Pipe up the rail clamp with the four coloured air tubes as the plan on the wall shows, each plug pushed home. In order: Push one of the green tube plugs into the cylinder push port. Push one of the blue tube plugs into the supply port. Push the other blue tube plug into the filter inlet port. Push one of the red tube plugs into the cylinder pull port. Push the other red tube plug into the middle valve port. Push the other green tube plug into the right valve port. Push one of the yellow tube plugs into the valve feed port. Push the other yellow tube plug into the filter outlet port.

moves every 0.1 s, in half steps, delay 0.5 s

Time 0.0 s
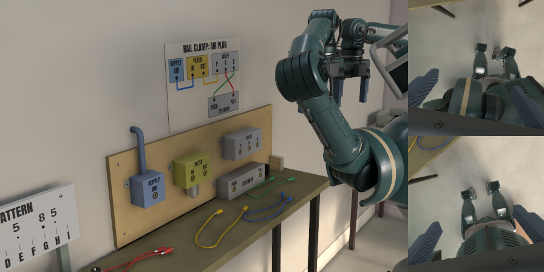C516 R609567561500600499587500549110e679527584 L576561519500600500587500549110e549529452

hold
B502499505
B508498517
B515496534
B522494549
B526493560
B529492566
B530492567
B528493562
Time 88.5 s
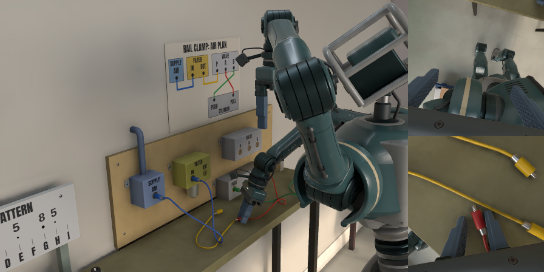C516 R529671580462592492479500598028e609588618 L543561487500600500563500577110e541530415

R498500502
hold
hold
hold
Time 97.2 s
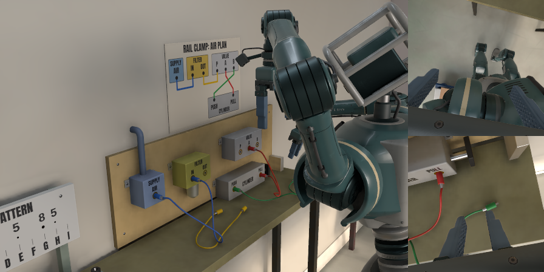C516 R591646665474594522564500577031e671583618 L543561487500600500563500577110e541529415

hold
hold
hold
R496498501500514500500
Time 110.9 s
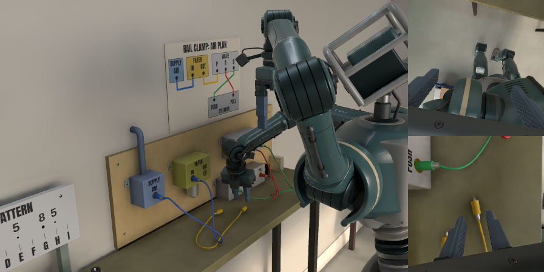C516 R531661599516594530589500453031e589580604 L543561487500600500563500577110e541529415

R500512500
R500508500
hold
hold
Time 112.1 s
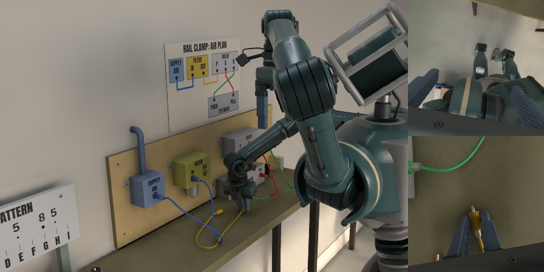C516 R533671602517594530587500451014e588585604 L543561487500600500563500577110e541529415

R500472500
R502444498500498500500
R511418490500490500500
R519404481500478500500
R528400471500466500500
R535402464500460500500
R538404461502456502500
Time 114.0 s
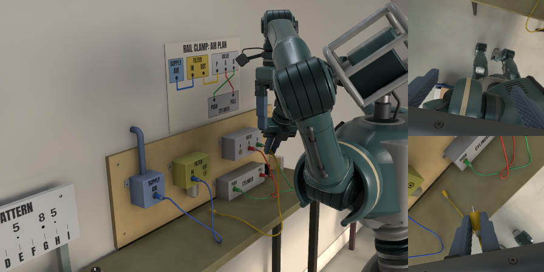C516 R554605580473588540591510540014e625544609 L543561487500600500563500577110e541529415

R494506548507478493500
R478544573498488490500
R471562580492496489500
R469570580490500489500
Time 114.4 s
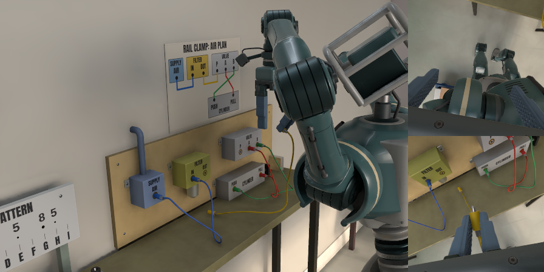C516 R562583571455579542574506567014e637538606 L543561487500600500563500577110e541529415

R469572580492500489500
R469572580492500491500e501542520
R469570580492502491500
R468570578492502489500
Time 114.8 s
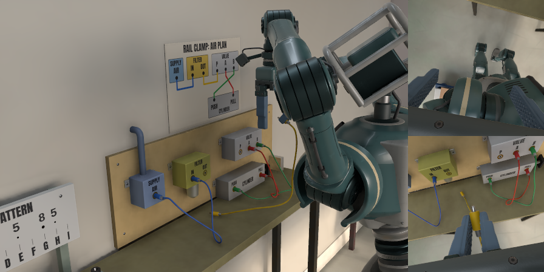C516 R561586582454580538563500577014e641548613 L543561487500600500563500577110e541530415

R468570578490500489500
R468570578490500489500
R470568578492500489500
R473560567492500491500
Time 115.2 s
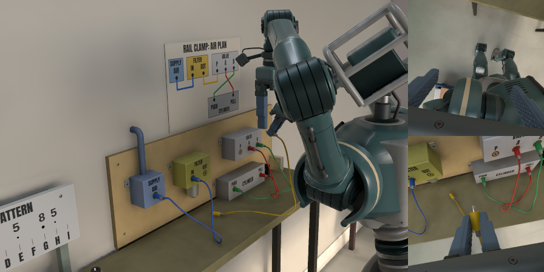C516 R554602599460586532563500578014e641558618 L543561487500600500563500577110e541529415

R477548555495500493500
R484534539497500494500
R490522526497502496500
R494512511
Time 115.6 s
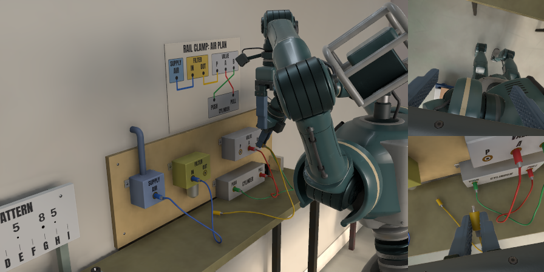C516 R547617616468591525563500577014e637567621 L543561487500600500563500577110e541529415

hold
R500498500
hold
hold
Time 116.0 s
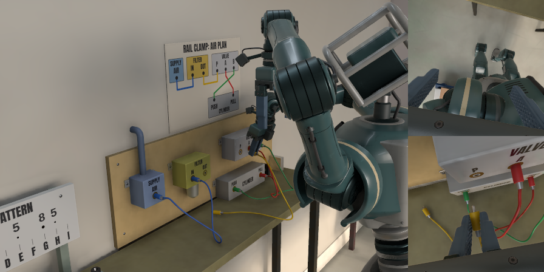C516 R543627627473594522563500578014e632571622 L543561487500600500563500577110e541529415

R500500500
R498500502
R495500509
R492500515
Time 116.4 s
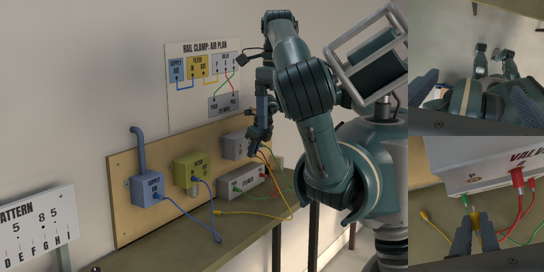C516 R542628628474594522564500577014e632571622 L543561487500600500563500577110e541529415

R488502524500498500500
R484502527
R484500523
R485500517
R486500512e485494496
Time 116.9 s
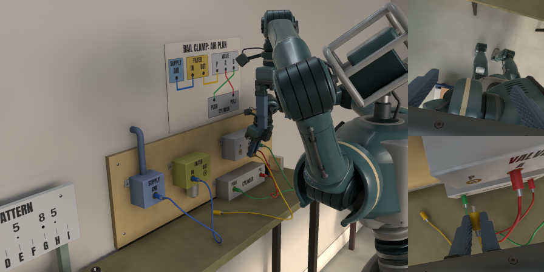C516 R541628629474594522564500577014e631571622 L543561487500600500563500577110e541529415

R489500508
hold
hold
hold
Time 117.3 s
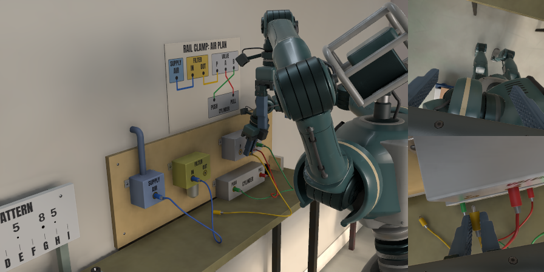C516 R538628635473594521563500578014e628572621 L543561487500600500563500577110e541529415

R497498505500500502500
R495500505
R491500510503500504500
R486500512
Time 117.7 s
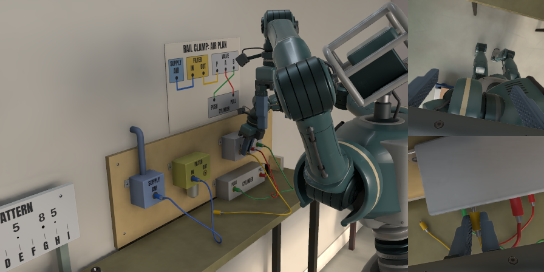C516 R536628636474594521563500578014e626571621 L543561487500600500563500577110e541529415

R482498515
R479498520
R479500520505502505500
R481500517
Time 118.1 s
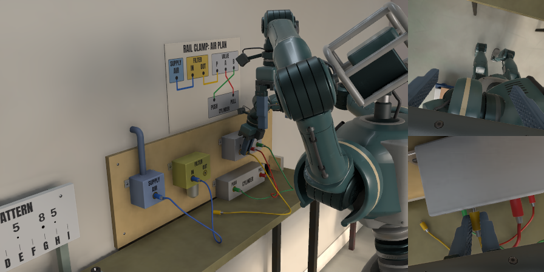C516 R536628636473594522563500578014e626571621 L543560487500600500563500577110e541529415

hold
hold
R489500510503500504500
R497500505501500504500
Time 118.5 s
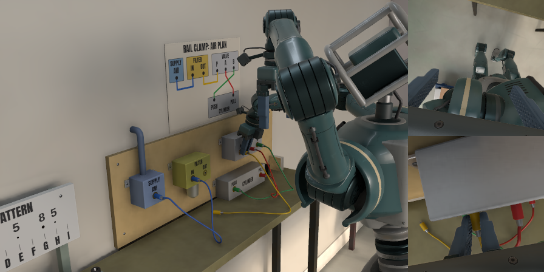C516 R535628637474594521563500577014e624572621 L543560486500600500563500577110e541529415

R500500500500500502500
R502500498
R502500498500500500500
hold
hold
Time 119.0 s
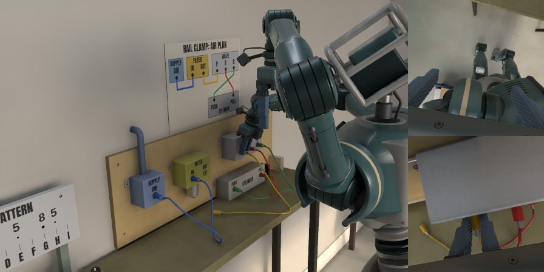C516 R535628637474594522563500577014e625572621 L543560487500600500563500577110e541529415

R502500498500500500517
R500500500
hold
R500500500
hold
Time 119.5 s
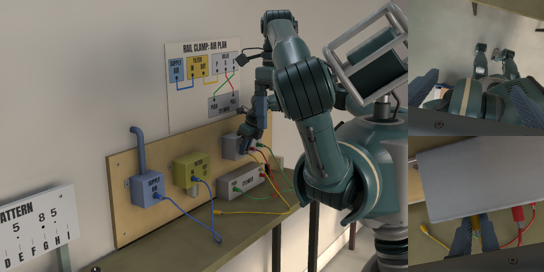C516 R535628637473594522563500577014e625572621 L542561487500600500563500577110e541529415

hold
hold
hold
R511478490
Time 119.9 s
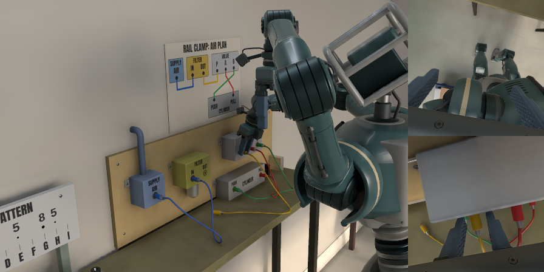C516 R535628637473594522563500577031e625572621 L543561487500600500563500577110e541529415

R514458475500498500500
R493466444500488500500
R464494417500478500500
R444524408500474500500
R441548414500474498500e441508485
R447566424500476498500
R450578431498478500500
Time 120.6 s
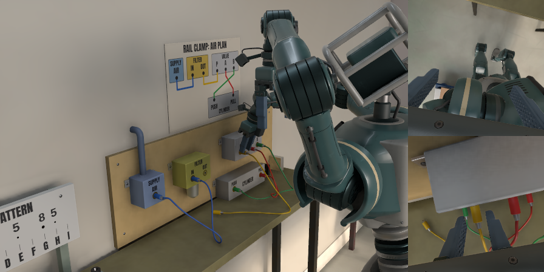C516 R537622633472594522562500578031e626569621 L543561487500600500563500577110e541529415

R455586437498482500500
R460588442500484500500
R466578451500484502500
R471564462500488502500
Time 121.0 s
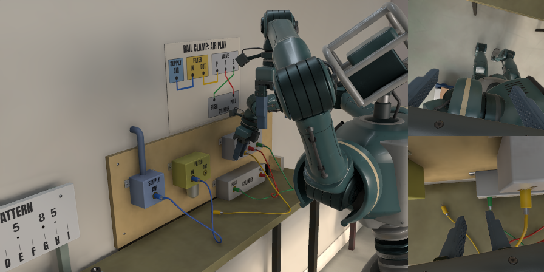C516 R525629614470594516546500589031e614571618 L543561487500600500563500577110e541530415

R481546473500492500500
R487530480500494500500
R494516491
hold
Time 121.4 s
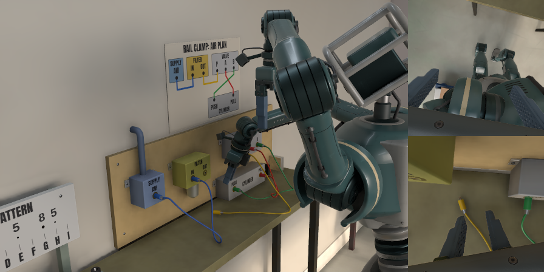C516 R516648600468594511533500594031e603580614 L543561487500600500563500577110e542530415

R500500500
hold
R498502500
R494510503500498500500
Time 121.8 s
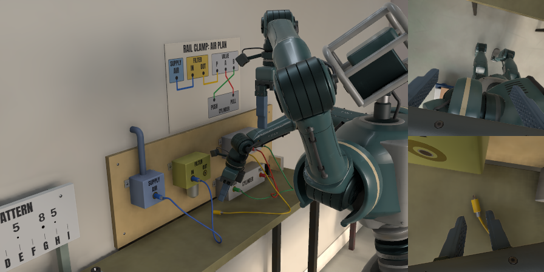C516 R512657594467594509527500596031e599584612 L543561487500600500563500577110e542530415

R490522504500496502500
R487534506500496502500
R485542509500496502500
R487542506
R492536501
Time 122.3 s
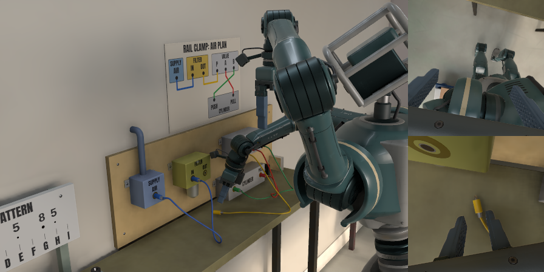C516 R511658595467594509527500596031e599585612 L543561487500600500563500577110e541530415

R496526501
R498516500
R500510500
R500508500
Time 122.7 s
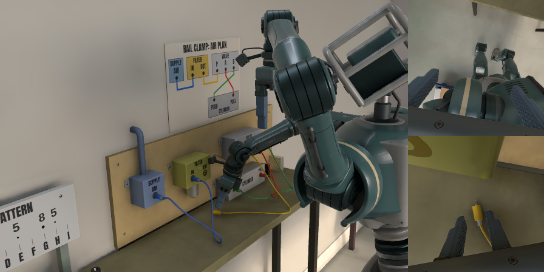C516 R509666596466594508524500597031e596590610 L543561487500600500563500577110e541530415

hold
hold
hold
R500500500500500500469
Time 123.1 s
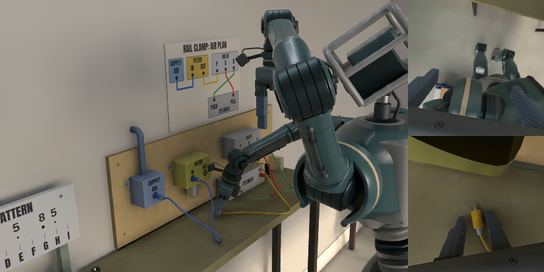C516 R508671596465593508524500597031e595593609 L543561487500600500563500577110e541530415

hold
R500498500
hold
hold
hold
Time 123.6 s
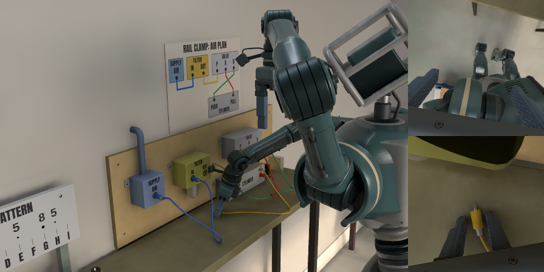C516 R508671596465593508524500597029e595593609 L543561487500600500563500577110e541530415

hold
hold
R506476497
R509450492
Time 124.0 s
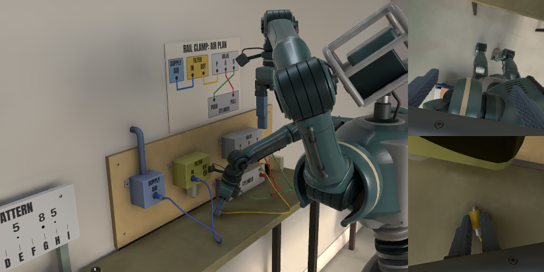C516 R508671596465593508524500597014e595593610 L543561487500600500563500577110e541530415

R508424485500508500500e507450505
R506406477500520500500e500438498
R499400472500534500500e490438487
R495406468500542500500e478446477
R493418471500540500500e478454475
R494432477500532500500e480460475
